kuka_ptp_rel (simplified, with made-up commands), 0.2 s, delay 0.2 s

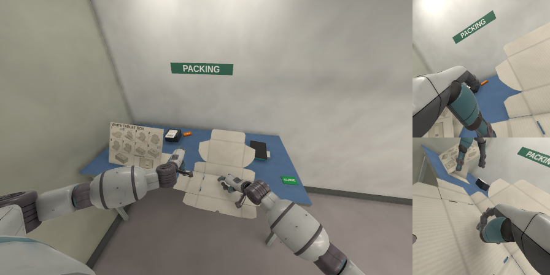R joints 40 30 -55 100 32 -43 9, 644 37 813, 20 14 -97, 67 70 24, 0, tips 44 95 117, 40 136 149, 7 50 80. L joints 37 61 -53 119 -11 -64 93, 664 325 943, 50 5 -87, -81 -32 -48, 119, tips 21 14 151, 30 -130 153, 6 -130 155. Torso joints 554. Base. Head 17 36. Camera 132 25 1551, 78 23 -58, 29 -96 0

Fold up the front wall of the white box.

R: PTP_REL {A1 5.41, A2 0.05, A3 -3.43, A4 -4.82, A5 14.31, A6 -1.41, A7 -13.42}
L: PTP_REL {A1 -3.35, A2 -2.83, A3 -2.95, A4 2.48, A5 -11.21, A6 -5.95, A7 1.19}
